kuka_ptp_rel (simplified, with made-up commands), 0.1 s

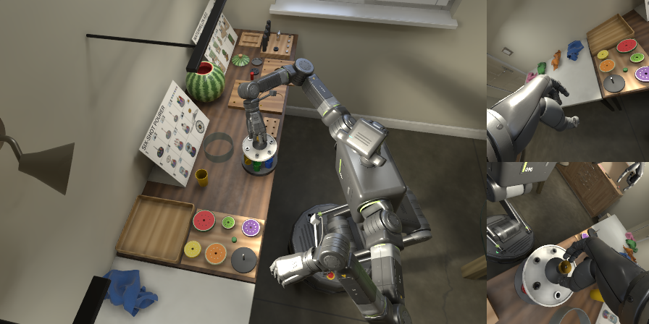R joints 132 66 -106 100 139 -85 -65, 417 -269 187, 0 0 -100, -17 99 0, 37, tips 15 21 124, 24 73 125, 6 72 125, -10 40 66, -22 39 60. L joints 127 70 -68 107 91 -103 36, 434 350 319, 0 0 -100, -100 0 0, 33, tips 15 -13 125, 15 -80 126, 6 -43 74, -10 -41 66, -22 -39 59. Torso joints 174. Base. Camera 567 596 1314, -5 -55 -83, -99 13 -3

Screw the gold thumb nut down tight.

R: PTP_REL {A1 0.37, A2 0.02, A3 -0.58, A4 0.06, A5 0.04, A6 0.39, A7 0.18}
R: GRIP(35.1)
R: SET_thumb({thumb_x 0.1, thumb_y 2.1, thumb_z 0.0})
R: SET_index({index_x 0.0, index_y -2.5, index_z 0.0})
R: SET_middle({middle_x 0.5, middle_y -1.2, middle_z 0.0})
L: PTP_REL {A1 -0.10, A2 0.04, A3 -0.05, A4 0.05, A5 -0.03, A6 0.09, A7 0.00}
L: GRIP(33.6)
